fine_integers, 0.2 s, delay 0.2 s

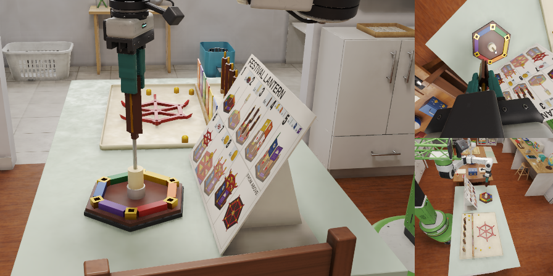R 759 191 279, -1 -1 -100, -43 -90 1, 22. Base. Camera 767 1096 557, -15 -91 -39, -99 15 2
75942,19098,27887,30576,-6900,-58,2244,0,0,0

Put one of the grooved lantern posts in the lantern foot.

76942,22202,18827,31312,-2778,27,0,0,8,0
